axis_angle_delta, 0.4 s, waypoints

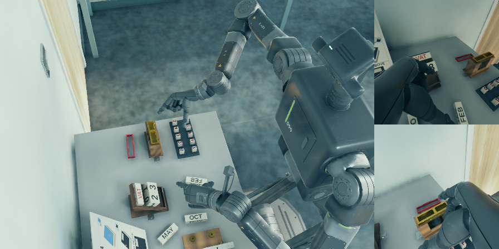R 392 -294 185, 51 49 -71, 70 -71 1, 67, tips 15 -9 124, 15 102 125, 6 43 74, -10 40 66, -22 39 59. L 371 -11 179, -12 -64 -76, -98 21 -2, 69, tips 15 10 124, 15 -103 124, 6 -44 74, -10 -40 66, -21 -39 60. Base. Camera 562 520 1354, -16 -54 -82, -97 23 3

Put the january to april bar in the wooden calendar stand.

right position: 0.0 0.1 -0.1; gripper: 6.7; thumb: 0.0 0.0 0.0; index: 0.0 0.1 0.0; middle: 0.0 0.0 0.0; ring: 0.0 0.0 -0.1; little: 0.0 0.0 0.0
left position: -3.3 -7.5 -15.0; rotation: -0.36 0.25 -0.90 10.2; gripper: 6.9; thumb: 0.0 0.0 0.0; index: 0.0 0.0 0.0; middle: 0.0 0.0 0.0; ring: 0.0 0.0 0.0; little: 0.0 0.0 0.0
base: 0.0 0.0 0.0
